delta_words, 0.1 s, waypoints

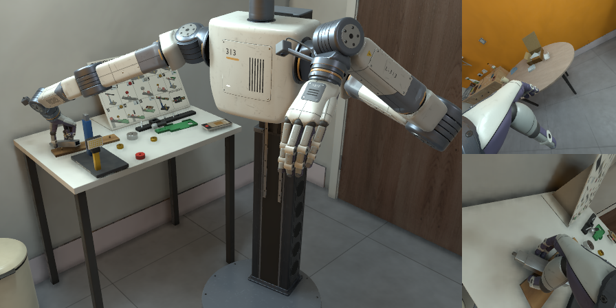R -667 818 1750, -10 99 -9, 42 12 90, 46, tips 15 16 124, 24 77 125, 6 77 125, -10 40 66, -22 39 60. L 125 408 815, 0 100 0, 53 0 84, 96, tips 15 12 123, 21 -106 124, 4 -106 125, -13 -107 122, -28 -104 102. Base. Camera 841, 0 45 90, 100 0 0

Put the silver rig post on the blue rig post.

R right 0 close 10t500505500i500495500m500495500r500500499l500500500 L right 1 B500500500
